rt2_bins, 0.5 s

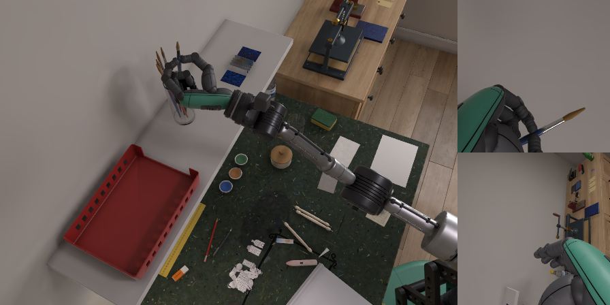R 360 -165 827, 45 89 7, 84 -40 -37, 96, tips 15 -12 123, 21 106 124, 4 106 125, -13 107 122, -28 104 102. L 501 753 901, 88 19 44, 16 -98 10, 0, tips 17 -37 106, 19 -53 108, 7 -45 62, -10 -43 56, -22 -42 51. Camera -86 799 1464, 52 -11 -85, -31 -95 -6

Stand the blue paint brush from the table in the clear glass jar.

0 128 128 128 128 128 128 0 128 128 128 128 128 128 128 128 128 128 128 128 128 128 128 159 137 107 128 132 128 255 128 128 128 128 128 128 128 128 128 128 128 128 128 128 128
